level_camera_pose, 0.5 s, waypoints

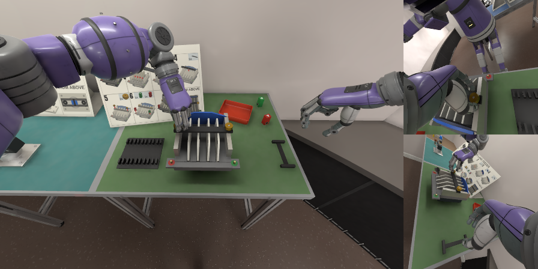R 311 306 284, 0 100 0, -76 0 66, 35, tips 15 21 125, 24 72 125, 6 72 125, -10 40 66. L -77 346 340, -1 100 1, -52 -1 86, 28, tips 12 -25 124, 24 -70 126, 6 -67 125, -10 -42 57. Base. Head 0 50. Camera 502, 0 76 64, 100 0 0
R578577321500600500424500566035t500500500i500500500m500500500r500500500 L481586335499600501448499586028t500500500i500500500m500500500r500500500 B500500500 E500500

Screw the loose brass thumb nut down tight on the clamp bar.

R578576321500600500424500566036 L481587335500600500400500497033t502502500i500498500m501497500r500502508
